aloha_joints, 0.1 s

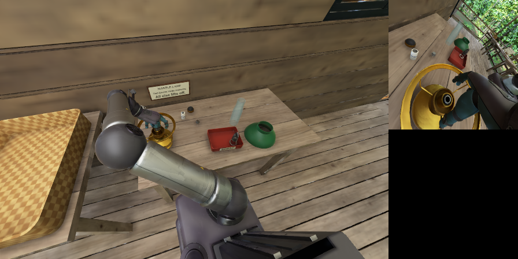R joints -60 52 -48 71 5 91 120, 516 199 172, 0 0 -100, -22 -98 0, 93, tips 15 -7 124, 23 101 125, 6 100 125, -10 40 66, -22 39 59. Torso joints 591. Base. Head -17 52. Camera 14 134 730, 59 -18 -79, -29 -96 0
[-1.043, 0.906, -0.838, 1.234, 0.088, 1.583, 2.096, 0.96, 0.015, -0.007, 0.124, 0.023, 0.101, 0.125, 0.006, 0.100, 0.125, -0.010, 0.040, 0.066, -0.022, 0.039, 0.059, 0.591, 0.000, 0.000, 0.000, -0.296, 0.906]

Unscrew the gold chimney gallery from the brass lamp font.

[-1.040, 0.947, -0.818, 1.261, 0.109, 1.524, 2.117, 0.96, 0.015, -0.007, 0.125, 0.023, 0.101, 0.125, 0.006, 0.100, 0.125, -0.010, 0.040, 0.065, -0.022, 0.039, 0.059, 0.591, 0.000, 0.000, 0.000, -0.295, 0.905]
